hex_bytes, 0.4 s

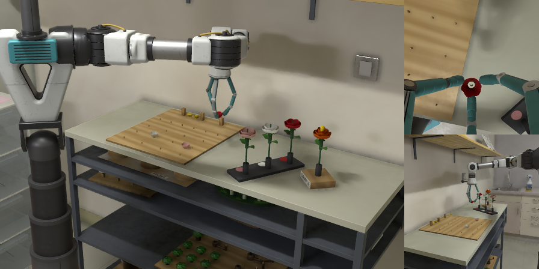R 71 775 2063, 0 100 0, 63 0 -78, 28, tips 0 -20 199, 18 10 199, -19 11 199. Base. Camera 927, 0 39 92, 100 -1 0

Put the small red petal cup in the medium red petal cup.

988C736E3800800800D9A800800800800800800800800800800800800
